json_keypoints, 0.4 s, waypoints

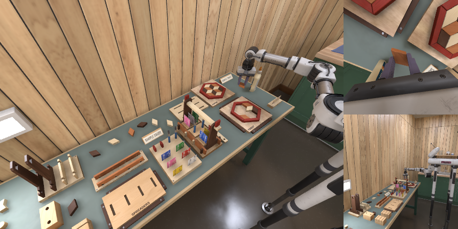R 767 -248 98, 0 0 -100, 72 69 0, 33. Base. Camera 243 703 809, 58 -38 -72, -58 -82 -4
{"arm": {"points": [766.8, -247.7, 217.8, 747.6, -266.5, 97.9, 785.9, -230.1, 97.7]}, "base": [0.0, 0.0, 0.000]}

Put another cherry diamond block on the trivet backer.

{"arm": {"points": [659.0, -177.5, 231.0, 651.8, -198.4, 111.2, 665.6, -157.7, 110.9]}}
